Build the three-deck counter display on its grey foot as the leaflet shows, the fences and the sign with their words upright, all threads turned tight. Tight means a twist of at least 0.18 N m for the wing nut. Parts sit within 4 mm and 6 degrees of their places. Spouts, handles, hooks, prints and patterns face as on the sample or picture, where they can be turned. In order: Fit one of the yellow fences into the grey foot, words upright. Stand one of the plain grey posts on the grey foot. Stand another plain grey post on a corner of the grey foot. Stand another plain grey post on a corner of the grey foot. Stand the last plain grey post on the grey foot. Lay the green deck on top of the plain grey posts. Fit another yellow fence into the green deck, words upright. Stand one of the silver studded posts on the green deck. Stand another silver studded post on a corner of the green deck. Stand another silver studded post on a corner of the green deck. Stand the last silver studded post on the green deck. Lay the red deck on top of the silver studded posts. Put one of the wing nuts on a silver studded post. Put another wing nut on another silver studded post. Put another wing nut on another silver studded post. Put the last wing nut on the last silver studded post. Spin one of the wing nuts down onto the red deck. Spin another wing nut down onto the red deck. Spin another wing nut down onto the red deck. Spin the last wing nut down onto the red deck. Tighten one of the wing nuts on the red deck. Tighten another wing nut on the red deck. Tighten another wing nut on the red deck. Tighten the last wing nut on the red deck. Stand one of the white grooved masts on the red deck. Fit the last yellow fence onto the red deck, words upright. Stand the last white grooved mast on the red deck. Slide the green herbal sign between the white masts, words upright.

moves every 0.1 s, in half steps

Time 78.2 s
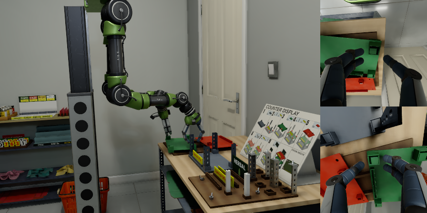C508 R543597617500600500400500497040t500471646i512528647m488528646e449527578 L511596670522597501497500600042t500530646i512471647m488471647e424527692

R498528501 L494528502
R497530500 L496530501
R497530500 L497532500
R499528498 L499530498
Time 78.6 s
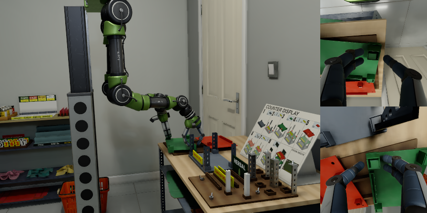C508 R543602617500600500400500497040t500471646i512528647m488528646e450527578 L510601670523597501497500600042t500530646i512471647m488471647e424527692

R500520500
L498510501
hold
R497500500
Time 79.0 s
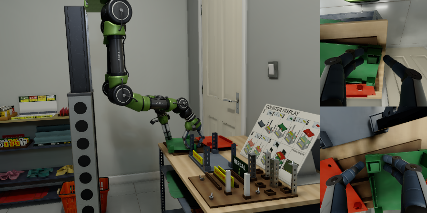C508 R543604617500600500400500498040t500471646i512528647m488528646e451527578 L511603670523597501497500600042t500530646i512471647m488471647e425527691

hold
Rt500505500i500496500m500496500 Lt500495500i500504500m500504500
Rt500506500i500495500 Li500505500m500505500
Ri500495500m500495500 Lt500494500m500505500
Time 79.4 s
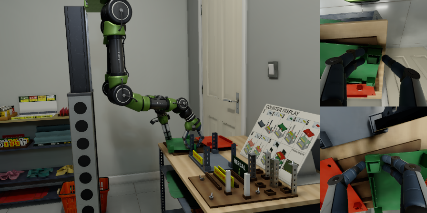C508 R543604617500600500400500498033t500475646i512525647m488525646e451527578 L511603670523597500497500600035t500526646i512473647m488474647e425527691

Rt500506500i500495500m500496500 Lt500494500i500505500m500505500
Rt500506500i500495500m500496500 Lt500495500i500505500m500505500
Rt500501500i500495500m500496500 Lt500499500i500505500m500505500
Ri500499500m500496500 Li500505500m500505500
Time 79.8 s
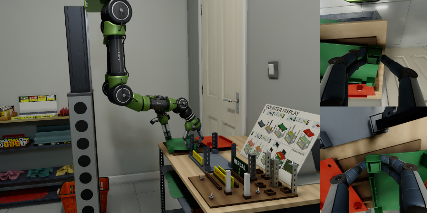C508 R543604617500600500400500498027t500478646i512521647m488522647e451527578 L510603670523597500497500600027t500523646i512478646m488479647e425527691

Rt500506498i500497499m500498499 Li500505501m500501500
Rt500515495i500492498m500493498 Li500505500
Rt500522491i500486495m500487495 Li500505500
Rt500523490i500484494m500485494 Lt500494498i500503499m500504499
Ri500483494m500484494 Lt500486495i500508497m500510497
Rt500521491 Lt500478491i500514494m500516494
Lt500477491i500516494m500517494
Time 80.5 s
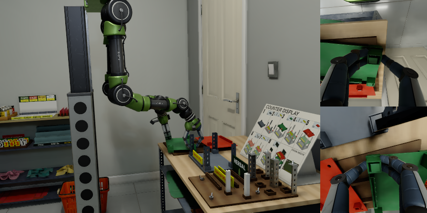C508 R543604617500600500400500498023t500481645i512521646m488521646e451527578 L510604670523597500497500600023t500522645i512482646m488481646e425527691

Lt500479491
Lt500485495i500511497m500512496
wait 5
L498502501
hold
hold
R500482500 L497484500t500482494i500513496m500514495
R497466500500502500500 L501468502500502500500t500480492i500515495m500516494
R487456493499514498500 L513458507502514499500t500482493i500514495m500515495
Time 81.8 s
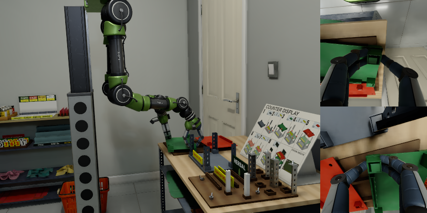C508 R543602617500600500400500498023t500481645i512521646m488521646e451527578 L511602670523597500498500600023t500521645i512481646m488481646e424527692

R473458486499528498500 L530460515502528499500t500486495i500512496m500512496
R468466482499540498500 L548466521502540499500t500485495m500513496
R472474484502546499500 L562474522500546497500t500482494i500514495m500515495
R474484487502548499500 L572482519500548497500t500480492i500516494m500516494
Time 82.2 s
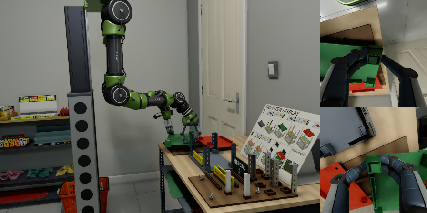C508 R539596615501600500401501517023t500481645i512521646m488521646e447527576 L517596673523597496517500599023t500522645i512481646m488481646e423527691

R477492490502548499500 L575490517500548497500t500479492m500517494
R475496494500548500500 L575494514503548497500
R473496499502548499500 L574496509503548497500
R470498501502548499500 L573494505502548496500
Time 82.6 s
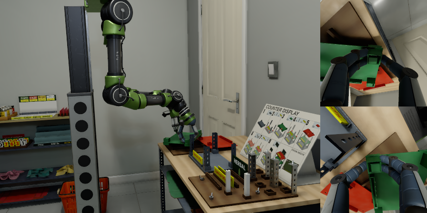C508 R535596613501600501410501544023t500481645i512521646m488521646e446527575 L530595675521597490544499590023t500522645i512482646m488482646e429527688

R470498504500548497500 L574494502500546497500
R471498508502548499500 L573494498500546497500
R472498513502548499500 L573496495502548499500
R473500517502546499500 L573496492503548497500
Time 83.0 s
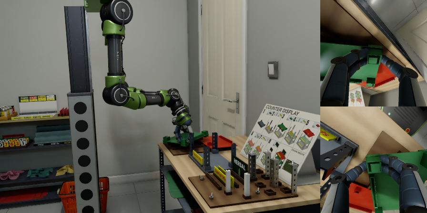C508 R530596614503600501426501567023t500481645i512521646m488521646e447527575 L543595675519597485567499574023t500522645i512482646m488482646e437527686

R475500520500546500500 L571496489503548497500
R476502524500548500500 L571494486502546496500
R479502528502548499500 L570494482500548497500
R481502531502548499500 L571496479502548499500
